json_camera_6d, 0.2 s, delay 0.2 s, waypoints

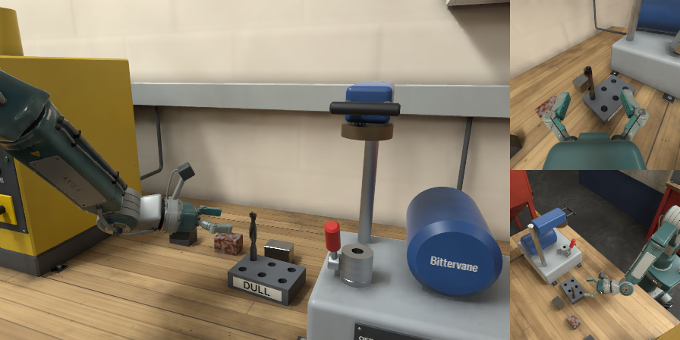R -58 100 722, 91 14 39, 34 28 -90, 70. Camera 1315, -1 -96 -27
{"arm": {"position": [-0.058, 0.100, 0.722], "rotation": [0.235, -0.950, -0.205, 0.343, 0.279, -0.897], "gripper": 0.070}}

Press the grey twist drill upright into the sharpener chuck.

{"arm": {"position": [-0.071, 0.111, 0.736], "rotation": [0.167, -0.963, -0.212, 0.328, 0.257, -0.909], "gripper": 0.070}}
